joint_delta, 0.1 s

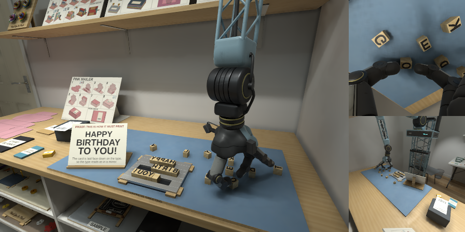R joints 26 68 -1 123 6 -19 14, 470 -225 33, 9 -10 -99, 69 -71 14, 26, tips 0 -26 158, 30 125 157, 0 24 160, -30 123 159. Torso joints 805. Camera 16 -167 374, 92 23 -31, 23 -97 -3

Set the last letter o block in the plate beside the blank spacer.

R500505500496500498500491t500505500i500500500m500495500r500502498
